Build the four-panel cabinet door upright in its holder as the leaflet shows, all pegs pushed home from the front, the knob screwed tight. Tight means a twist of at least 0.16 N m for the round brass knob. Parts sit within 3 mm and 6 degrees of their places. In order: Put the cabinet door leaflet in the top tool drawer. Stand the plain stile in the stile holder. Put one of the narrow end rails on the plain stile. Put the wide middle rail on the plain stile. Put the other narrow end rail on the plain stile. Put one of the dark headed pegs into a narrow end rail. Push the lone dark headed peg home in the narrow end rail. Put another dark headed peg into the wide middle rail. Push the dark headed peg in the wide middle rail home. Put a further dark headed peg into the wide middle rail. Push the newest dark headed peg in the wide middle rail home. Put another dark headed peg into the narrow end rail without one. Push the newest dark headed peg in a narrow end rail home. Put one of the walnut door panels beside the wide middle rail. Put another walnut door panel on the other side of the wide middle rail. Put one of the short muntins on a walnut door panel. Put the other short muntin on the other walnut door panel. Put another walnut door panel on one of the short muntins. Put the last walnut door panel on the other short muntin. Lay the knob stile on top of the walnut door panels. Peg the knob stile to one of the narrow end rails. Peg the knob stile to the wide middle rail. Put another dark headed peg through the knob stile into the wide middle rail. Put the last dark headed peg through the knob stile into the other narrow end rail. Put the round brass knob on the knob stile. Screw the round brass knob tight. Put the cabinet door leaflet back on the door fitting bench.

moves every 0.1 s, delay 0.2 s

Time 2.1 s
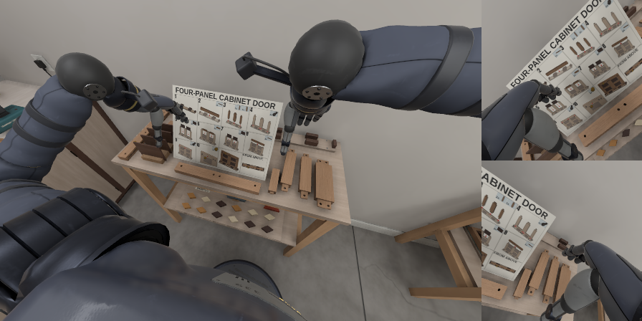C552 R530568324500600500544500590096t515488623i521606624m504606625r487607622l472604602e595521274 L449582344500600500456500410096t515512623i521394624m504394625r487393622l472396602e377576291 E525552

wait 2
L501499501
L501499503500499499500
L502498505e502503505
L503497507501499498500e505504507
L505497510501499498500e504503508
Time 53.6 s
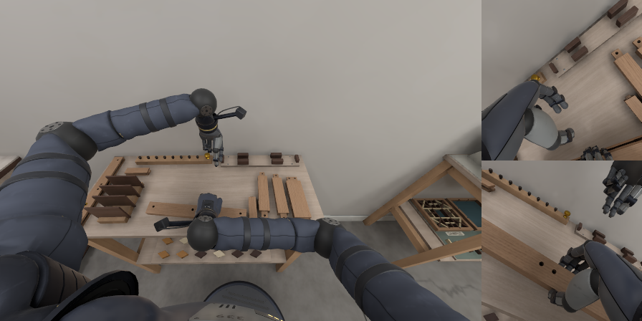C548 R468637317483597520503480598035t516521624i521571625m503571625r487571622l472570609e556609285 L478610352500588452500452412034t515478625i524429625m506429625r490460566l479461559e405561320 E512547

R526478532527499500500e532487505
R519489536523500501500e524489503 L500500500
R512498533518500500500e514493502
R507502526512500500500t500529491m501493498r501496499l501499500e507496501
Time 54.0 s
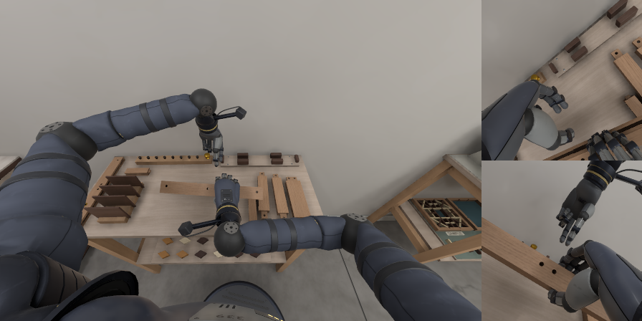C548 R483622333483577561501438579035t516521624i521571625m503571625r487571622l472570609e573604286 L478610352500588452500452412034t515478625i524429625m506429625r490460566l479461559e404561320 E512547

R503502514506500500500e503498501
R501500504
hold
hold
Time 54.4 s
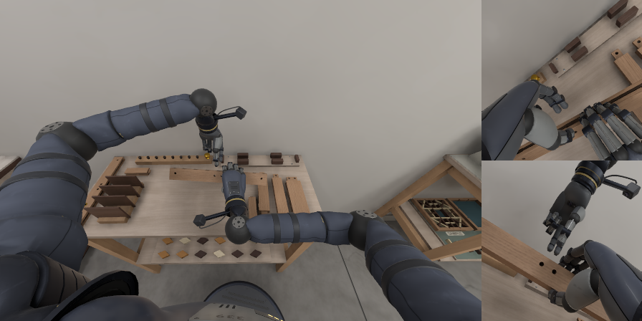C548 R486622342483567572500427568035t516521624i521571625m504571625r488570621l473570609e575603286 L478610352500588452500452412034t515478625i524429625m506429625r490460566l479461559e404561320 E512547

R501499500500500501500 L502507495500502502500
L504515490501503504500
L503517489501502504500
R500500499 L501515491
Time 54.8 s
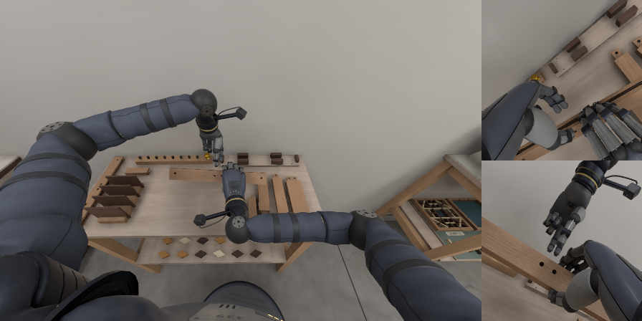C548 R486622343483567572501427568035t516521624i521571625m504571625r488570621l473570609e575603286 L479611351498588452499452412034t515478625i524429625m506429625r490460566l479461559e405561320 E512547

L500515491
L499514492500501500500
L499508495
Rt500529491r500497500 L500503498500500500500
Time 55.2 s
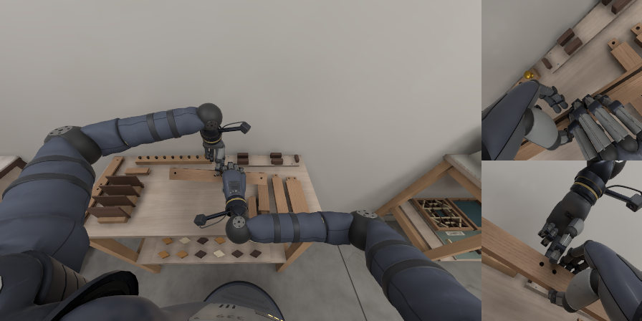C548 R486622343483567572501427568035t516521624i521571625m504571625r488570621l473570609e575603286 L479618347494588453499452412034t515478625i524429625m506429625r490460566l479461559e405564320 E512547

hold
hold
Lt500494500i500504500m500504500
Lt500493500i500505500m500505500
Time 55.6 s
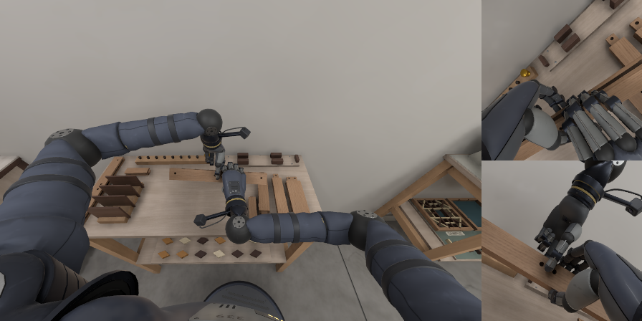C548 R486622343483567572501427568035t516521624i521571625m504571625r488570622l473570609e575603286 L479620346494588453499452412034t515478625i524429625m506429625r490460566l479461559e405565320 E512547

Lt500493500i500505500m500505500
Lt500494500i500505500m500505500
Lt500499499i500505500m500505500
Li500503500m500505500
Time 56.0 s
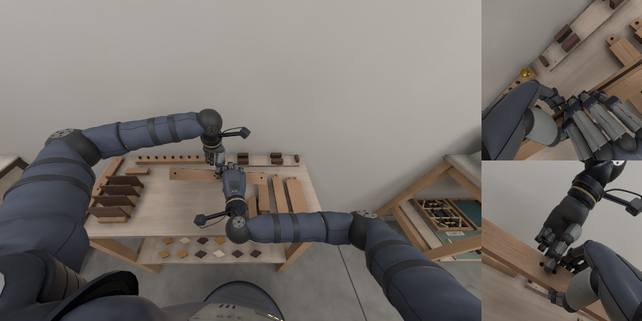C548 R486622343483567572501427568035t516521624i521571625m504571625r488571622l473570609e575603286 L479620346494588453499452412022t515471625i524434625m506434625r490460566l479461559e405565320 E512547

Lt501493498i499501499m500501499
Lt501488497i499502499m500502498r500499498l500499498
Lt501484497i499504499m500503498r500500497l500500497
Lt501487497i499505499m500505498
